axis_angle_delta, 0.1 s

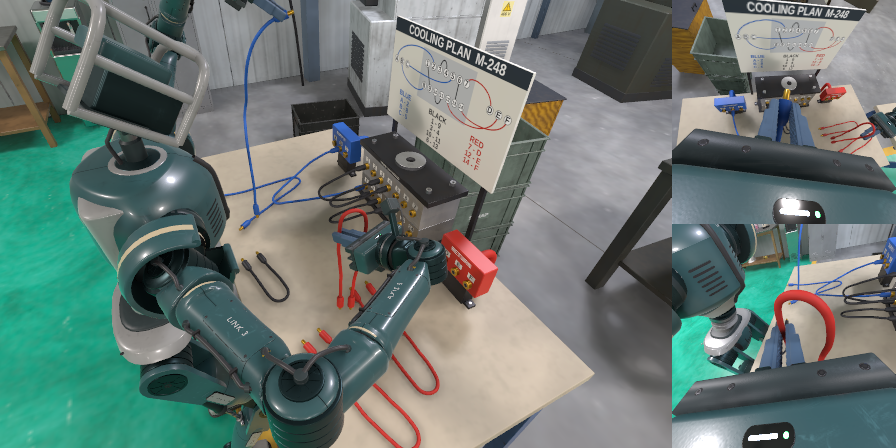R 354 -201 282, -32 88 -34, 94 34 -1, 7. L 398 222 599, 78 -25 -58, -32 -95 -2, 16. Base. Camera 105 -694 808, 32 67 -67, 90 -43 1

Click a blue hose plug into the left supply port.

right position: 0.0 0.0 0.0; gripper: 0.4
left position: 0.0 0.0 0.0; rotation: 0.24 0.97 -0.02 0.1; gripper: 0.0
